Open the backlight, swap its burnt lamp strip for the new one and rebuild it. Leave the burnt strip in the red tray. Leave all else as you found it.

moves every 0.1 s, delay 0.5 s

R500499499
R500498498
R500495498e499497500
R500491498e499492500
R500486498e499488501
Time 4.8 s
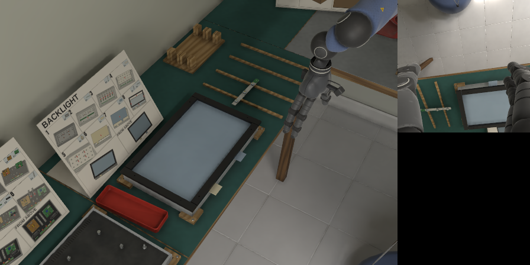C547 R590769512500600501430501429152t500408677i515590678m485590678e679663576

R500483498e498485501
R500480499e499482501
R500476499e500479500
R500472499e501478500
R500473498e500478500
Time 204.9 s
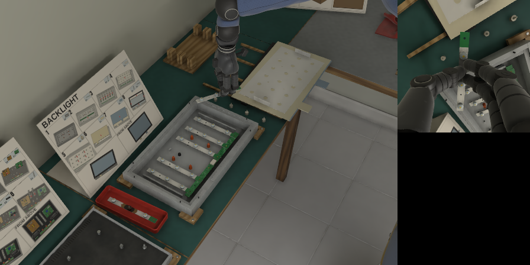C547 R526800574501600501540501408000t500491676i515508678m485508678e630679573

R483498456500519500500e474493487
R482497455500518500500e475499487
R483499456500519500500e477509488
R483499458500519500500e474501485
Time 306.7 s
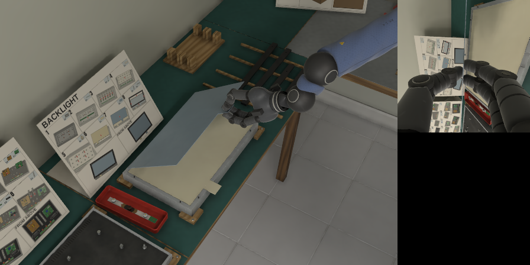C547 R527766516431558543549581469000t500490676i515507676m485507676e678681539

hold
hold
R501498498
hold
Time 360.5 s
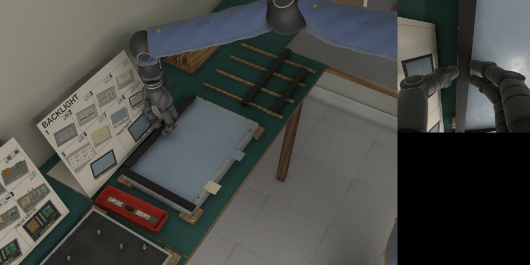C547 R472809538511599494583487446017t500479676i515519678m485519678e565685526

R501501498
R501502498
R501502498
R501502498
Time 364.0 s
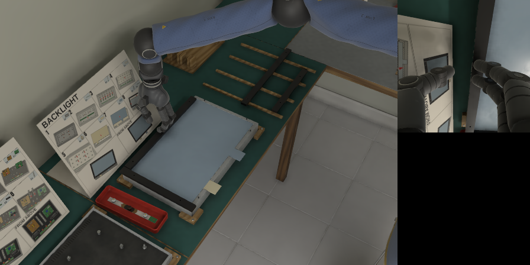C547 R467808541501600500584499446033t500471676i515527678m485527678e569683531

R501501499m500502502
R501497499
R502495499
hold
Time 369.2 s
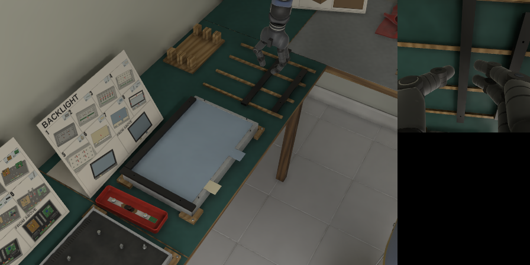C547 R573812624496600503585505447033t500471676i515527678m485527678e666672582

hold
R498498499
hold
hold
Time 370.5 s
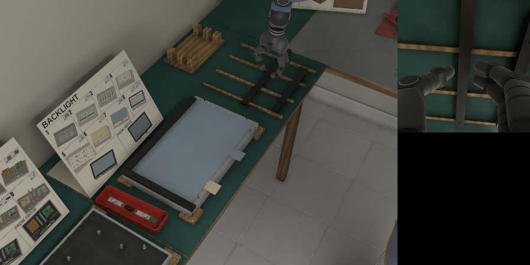C547 R573817623496600503584505447033t500471676i515527678m485527678e665676582

hold
hold
Rt500504500i500496500m500495500
hold
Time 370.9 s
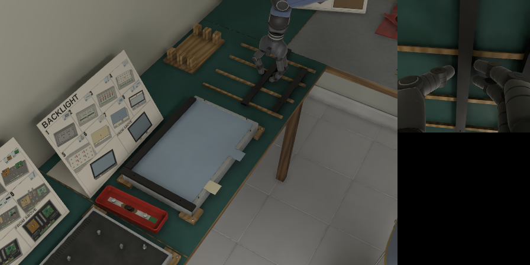C547 R573821623496600503584505446033t500471676i515527678m485527678e664678582

Rt500504500i500496500m500495500
Rt500504500i500496500m500495500
Rt500504500i500496500m500495500
Rt500504500i500496500m500495500
Rt500499500i500495500m500500499
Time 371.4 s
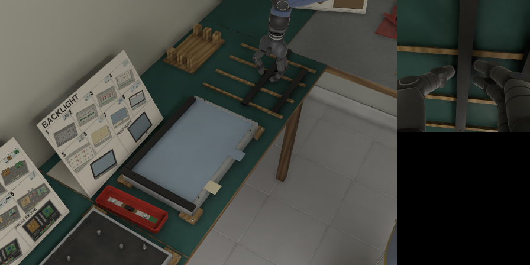C547 R573821624495600503584505446032t500472676i515527678m485527678e664678582

Rt500505498i500497499m500495498
Rt500515494i500490496m500488495
Rt500525489i500483493m500481493
Rt500526488i500481492m500480492
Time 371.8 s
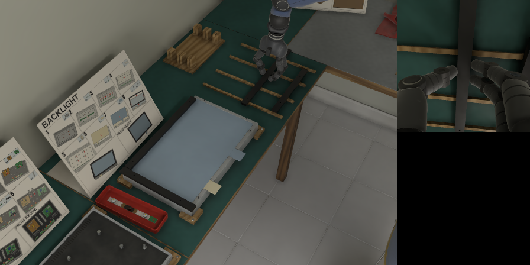C547 R573821623495600503584505446022t500477676i515522678m485521678e664678582

Rm500480492
hold
hold
hold
hold
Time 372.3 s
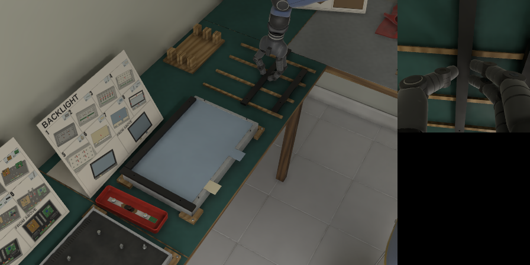C547 R573821624495600503584505446018t500479676i515519678m485519678e664678582

R501497499
R500496499
R500491499
R500483498
R500472496
R498461493
R494459483
R489464468
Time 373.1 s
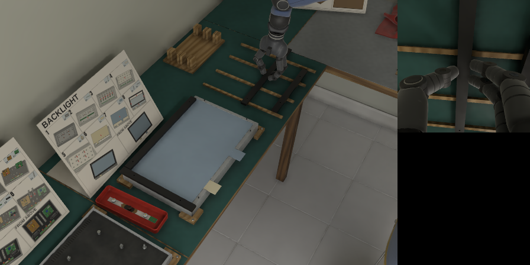C547 R573820624495600503584505446017t500479676i515519677m485519677e664678582

R483475455
R481487449
R479495445e482495498
R480498445
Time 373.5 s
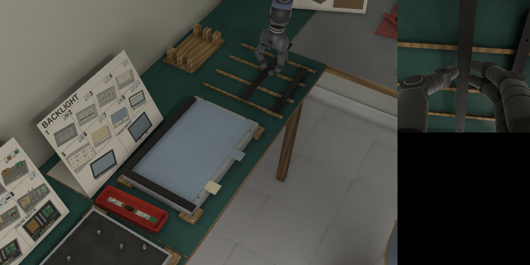C547 R573810623495600503584506446017t500479676i515519677m485519677e667673582

R480498446
R481498446
R480499445e476503497
R481499446
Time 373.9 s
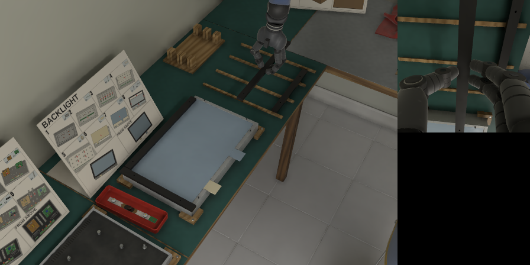C547 R567800607495600504584506446017t500479676i515519677m485519677e669669582

R480498445
R481498446
R480498445499500500500
R481499446
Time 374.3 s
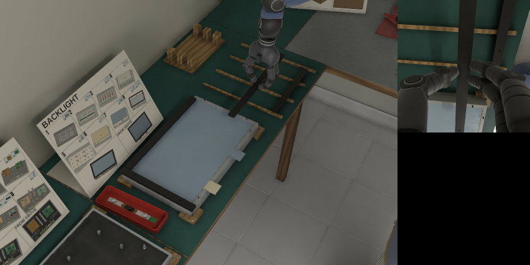C547 R558800585495600504584506446017t500479676i515519677m485519677e661668582

R480499445
R479497446
R480498446499499499500
R481498445
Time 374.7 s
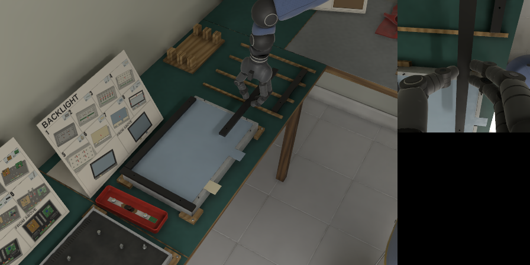C547 R549800563495600504584506446017t500479676i515519677m485519677e650669580

R481499446
R480498446
R481499449e458493481
R483502452e459493479
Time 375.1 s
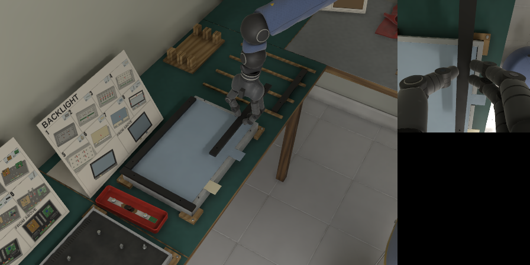C547 R541800541495600504584506446017t500479675i515519677m485519677e637671577

R487508463
R494517479
R500519494
R501511500
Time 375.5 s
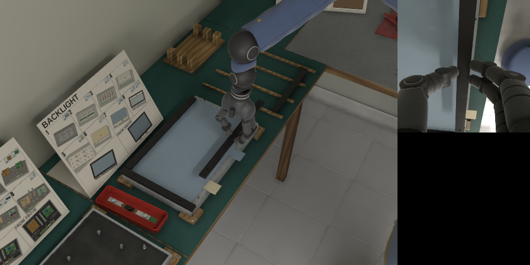C547 R532800519496600503585505447017t500479675i515519677m485519677e620674571

R500504499
R500502498
R500500498
hold
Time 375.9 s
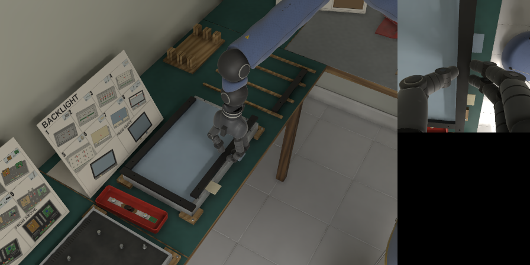C547 R527804504497600503585504447017t500479675i515519677m485519677e607674564

hold
hold
hold
hold
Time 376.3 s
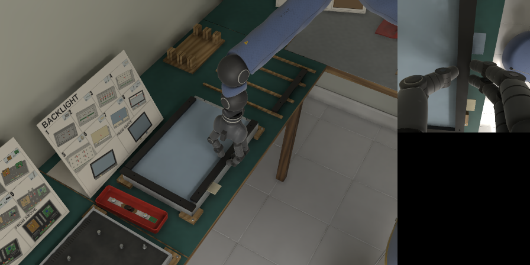C547 R527807504496600502585504447017t500479675i515519677m485519677e606677564

R501499499
hold
hold
hold
R501500497502500503500
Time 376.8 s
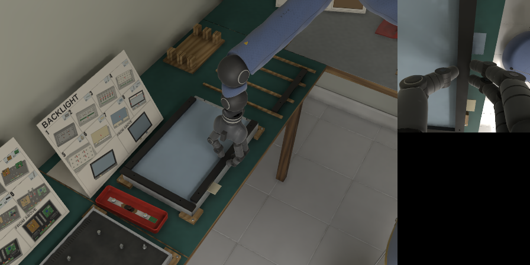C547 R527808504496600502585505447017t500479675i515519677m485519677e607677564

R501502497503500506500
R501502497
R501501499
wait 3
R500499498501501500500
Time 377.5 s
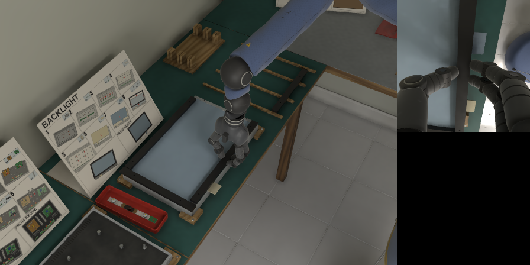C547 R527808504492600505584509447017t500479675i515519677m485519677e608678564

R500500498
hold
R500501499
R501502499
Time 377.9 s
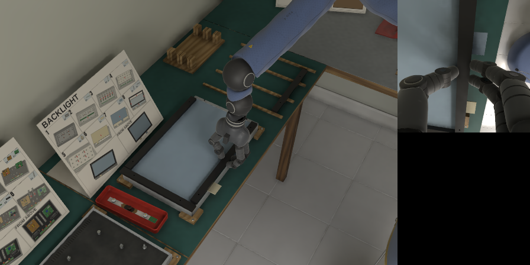C547 R527809504491599505584510447017t500479675i515519677m485519677e608678565

R501502499
R500501499
R500501499
hold
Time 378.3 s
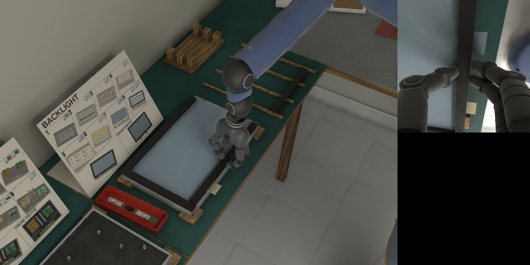C547 R527810503491599506584511447017t500479675i515519677m485519677e608679564

hold
Rt500518492i500485494m500485495
Rt500506498i500495499m500495499
Rt500499500i500501500m500501500
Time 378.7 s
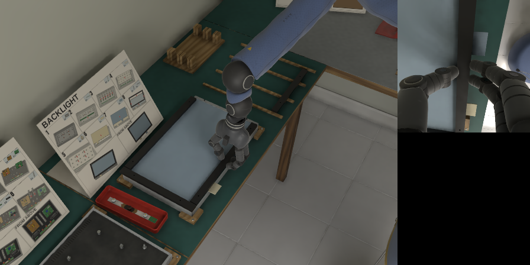C547 R527811504491599506584511447017t500479675i515519677m485519677e607679564

Rt500498500i500502500m500502500
Rt500497500i500503500m500503500
Rt500497500i500504500m500504500
Rt500497500
Ri500503500m500503500
Rt500498500i500503500m500503500
hold
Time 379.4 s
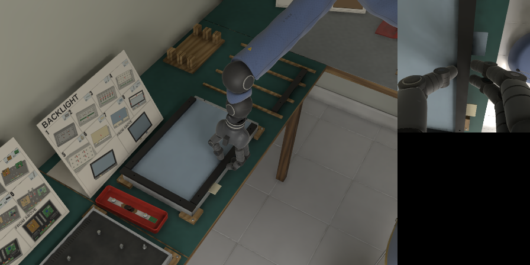C547 R527811504491599506584511447022t500477676i515521678m485521678e608679564

hold
hold
hold
R500498498
R500496498t500499500
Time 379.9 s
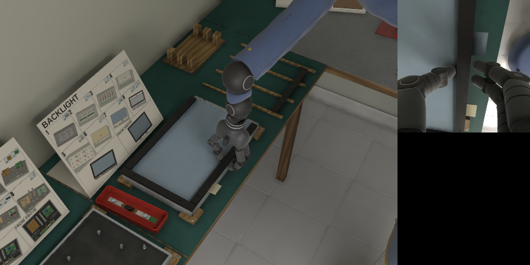C547 R527811504491599506584511447031t500473676i515526678m485526678e608680564

R500491499
R499486500499500499500
R492487505497499495500
R484493510495499491500
R483498510496500493500
R489501506
R496502503
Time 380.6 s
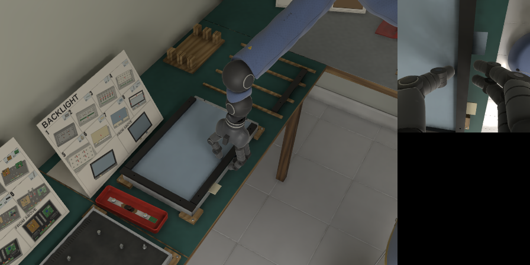C547 R527809504491599506584511446032t500472676i515527678m485527678e608679564

R500504500
R501505499
R500506499t500500501i500501501
R500508499m500501501
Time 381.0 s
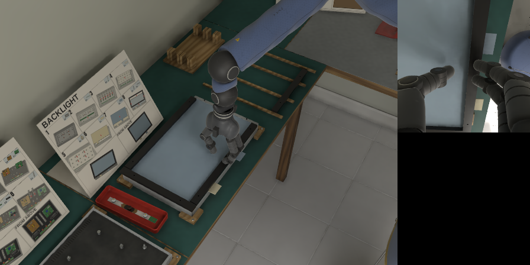C547 R522807507500600500585500447033t500472676i515527678m485527678e604677562

R500509499e498504499
R500507499i500502502m500502502
R499502499
R500498499
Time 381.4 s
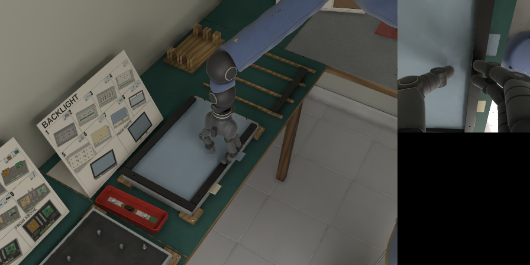C547 R521808508500600500585500447032t500471676i515526677m485526677e604678562

R500495499i500502502
R501495498m500501501
Ri500501500
Ri500499499m500499500
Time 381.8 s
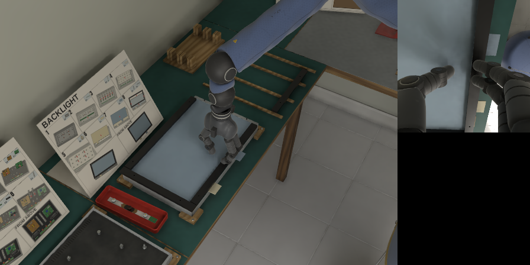C547 R521808508501600500585499447032t500471677i515526677m485526677e603678561

Rm500499499
R500497500
R502488501
R505479505
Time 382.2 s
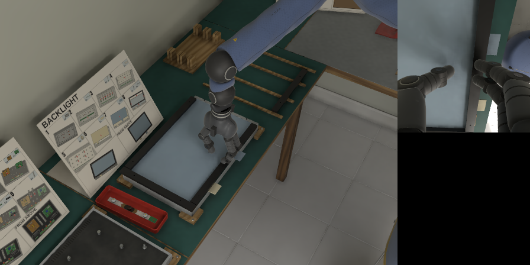C547 R521807508500600500585500447034t500471677i515529679m485528679e603677562

R515478519
R527485534499500499500
R536493545
R539497551499500498500
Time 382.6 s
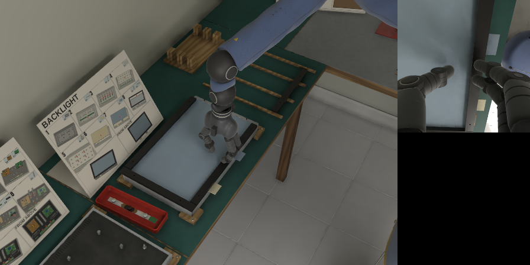C547 R521807508500600500585500447033t500471677i515527678m485527678e604677562

R541499552e549494521
R540499551e548493517
R540498551500500499500e549494516
R541499552
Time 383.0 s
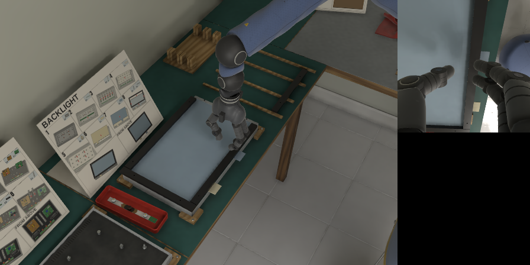C547 R529800518500600500585500447033t500471677i515527678m485527678e613672567

R541500552500500498500
R540498553
R540498553500500499500
R541499553500500499500e542497505
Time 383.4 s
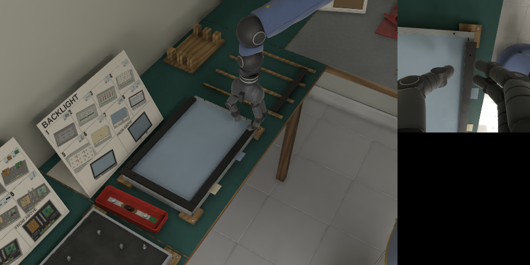C547 R546799540502600499585498447033t500471677i515527678m485527678e634670576

R541498552500500499500
R540498552500500499500
R541501551500500498500
R539501551
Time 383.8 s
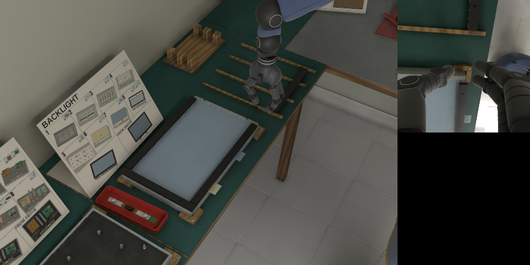C547 R563800562503600498585496447033t500471677i515527678m485527678e654668581

R534512543
R528524533
R516529519501500499500e497511500
R506525507
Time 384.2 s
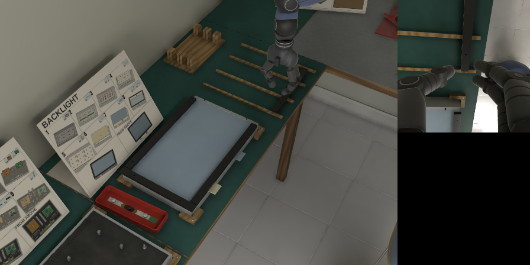C547 R580800584505600497585494447033t500471677i515527678m485527678e672667582

R500514500
hold
hold
hold
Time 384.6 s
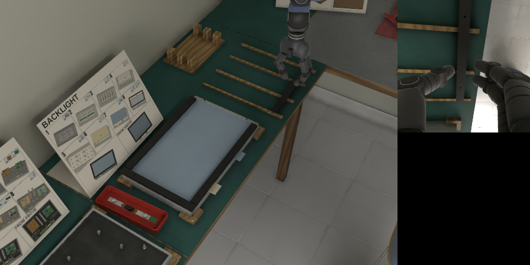C547 R593807601506600496585493447033t500471677i515527678m485527678e682670582

hold
hold
R499499498
R499498498
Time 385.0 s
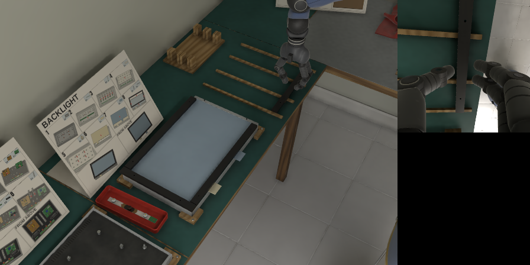C547 R594813602506600497584493447033t500471677i515527678m485527678e681672582

hold
hold
hold
R500507499
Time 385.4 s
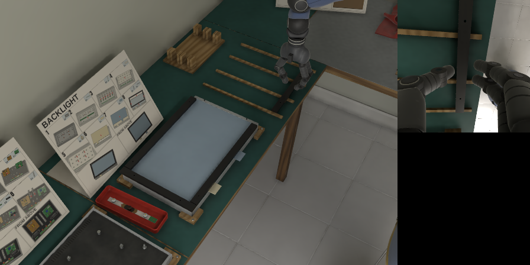C547 R594813602506600497584493447033t500471677i515527678m485527678e681672582

R500515499
R500518499
R501514499
R501507499
hold
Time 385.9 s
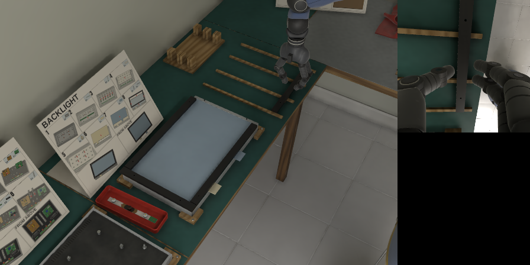C547 R593813602506600497584493447033t500471677i515527678m485527678e680672582

R500498498
hold
Rt500505500i500495500m500496500
Rt500506500i500494500m500495500
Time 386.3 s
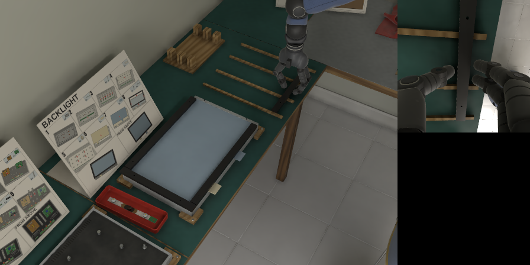C547 R593820602507600497584493447033t500471677i515527678m485527678e678675582

Rt500506500i500494500m500495500
Rt500506500i500494500m500495500
Rt500506500i500494500m500495500
Rt500502499i500498499m500499499
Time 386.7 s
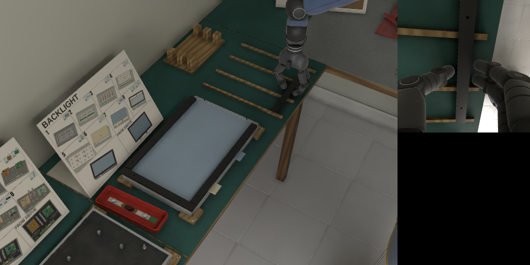C547 R593820602506600497584493447033t500471677i515527678m485527678e678676582

Rt500511495i500491496m500493497
Rt500521490i500484493m500485494
Rt500528487i500478491m500479492
Rt500526488
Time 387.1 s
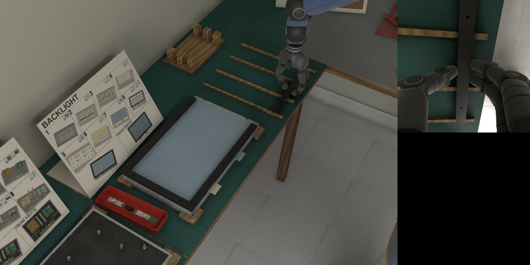C547 R593820602506600497584493447022t500478677i515522679m485522678e678676582

hold
hold
hold
hold
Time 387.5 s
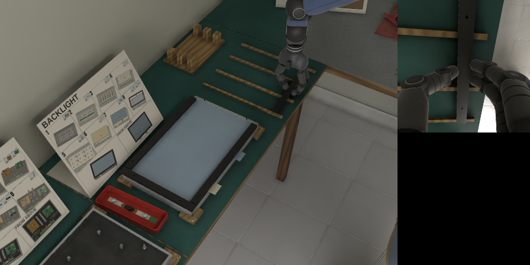C547 R593820602506600497584493447018t500480676i515520678m485521678e678676582

hold
R501496499
R501494499
R500487498
R499479498499501500500
R496467497499503500500
R493460495500505500500e502486501
R484462490500511500500e495488500
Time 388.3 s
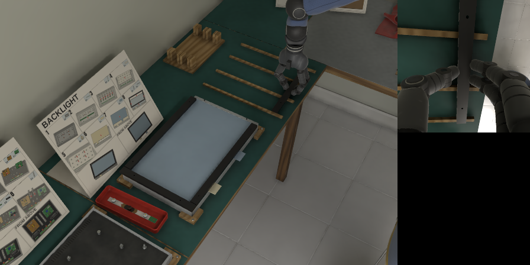C547 R593820602506600497584493447017t500480676i515520678m485521678e678676582

R476470486500516500500e486492501
R472482483500519499500
R472491483500519499500
R473496483500519500500
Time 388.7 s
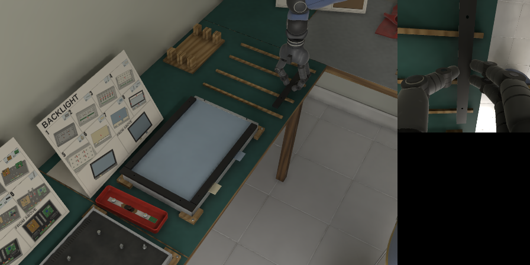C547 R593812602506600496584493445017t500480676i515520678m485521678e680673582

R473497483500519500500
R473498482500519500500
R472498482500519500500
R473499483500519500500
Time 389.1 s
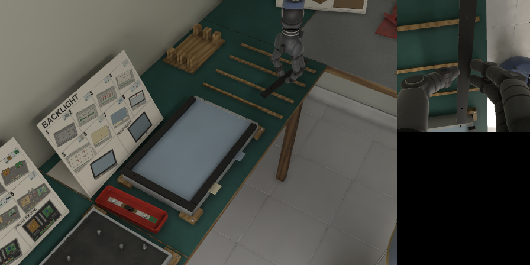C547 R584800597505600496571494430017t500480676i515520678m485521678e677668582

R473498484500519501500
R473498484500519501500e478505498
R473498483500519500500e477504497
R473498483500519500500e476506496
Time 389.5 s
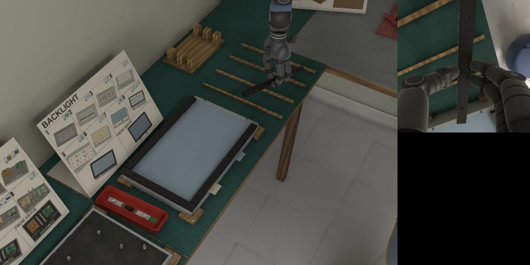C547 R573800591504600494549493413017t500480676i515520678m485521678e669670582

R473498483500519500500
R472496483500519501500
R473501482500519500500
R474498484500519500500
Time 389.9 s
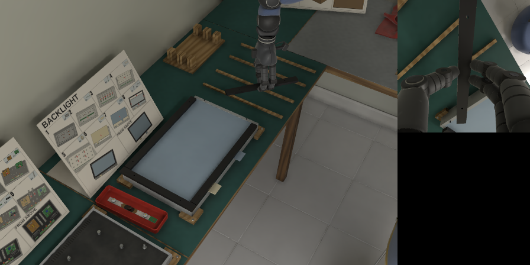C547 R561800584502600494523493403017t500480676i515520678m485521678e660673582

R473498483500519501500
R473498482500519501500
R473499483501519500500e475507493
R475501484501518500500e475507492
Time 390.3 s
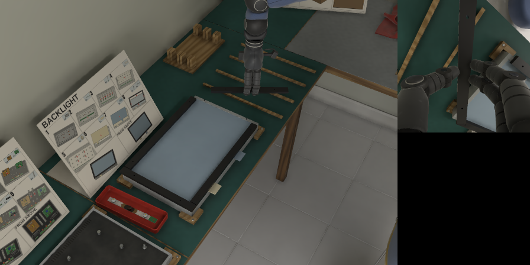C547 R549800578500600493495493400017t500480676i515520678m485521678e651675580

R477505485500516500500e478510492
R486512490500510501500e484512494
R495519495500505500500
R500513499
